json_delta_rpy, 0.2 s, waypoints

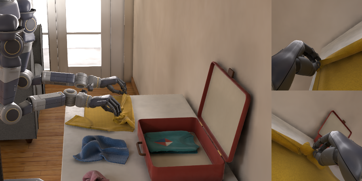R 535 -96 40, 68 -14 -72, 70 -15 69, 0, tips 18 50 120, 25 58 125, 4 53 124, -12 51 122, -27 53 109. L 584 187 33, 69 2 -72, -72 -2 -69, 0, tips 15 -47 121, 20 -59 126, 4 -55 124, -13 -51 121, -28 -53 109. Base. Camera 420 -1970 858, 10 93 -35, 99 -10 2

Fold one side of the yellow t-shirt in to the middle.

{"right": {"position": {"x": -2.8, "y": 0.1, "z": -4.9}, "rotation": {"roll": -0.1, "pitch": -1.1, "yaw": -0.7}, "thumb": {"thumb_x": 1.9, "thumb_y": 22.5, "thumb_z": -13.5}, "index": {"index_x": -5.7, "index_y": -19.4, "index_z": -9.0}, "middle": {"middle_x": 0.8, "middle_y": -7.4, "middle_z": -3.9}, "ring": {"ring_x": 0.0, "ring_y": -0.1, "ring_z": 0.0}, "little": {"little_x": -0.3, "little_y": 0.4, "little_z": 0.0}}, "left": {"position": {"x": -0.9, "y": 0.7, "z": -1.2}, "rotation": {"roll": 0.3, "pitch": -0.7, "yaw": 0.1}, "thumb": {"thumb_x": 4.6, "thumb_y": -25.2, "thumb_z": -14.3}, "index": {"index_x": -0.8, "index_y": 23.1, "index_z": -10.4}, "middle": {"middle_x": 1.2, "middle_y": 8.2, "middle_z": -4.2}, "ring": {"ring_x": 0.0, "ring_y": 0.1, "ring_z": 0.0}, "little": {"little_x": 0.1, "little_y": 0.0, "little_z": 0.0}}, "base": {"forward": 0.0, "left": 0.2, "turn_left": 0.0}}
